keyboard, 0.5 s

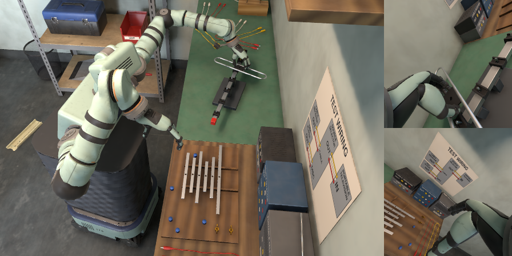R -83 679 545, 0 100 0, 95 0 -30, 81, tips 13 -10 103, 18 89 104, 3 90 105. L 225 997 1244, 1 100 -1, -83 2 55, 34, tips 13 -16 105, 17 -63 105, 3 -63 105. Base. Camera 1134, 0 76 65, 100 1 0

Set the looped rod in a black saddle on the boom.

L> d13 f1 w95 q11 x15
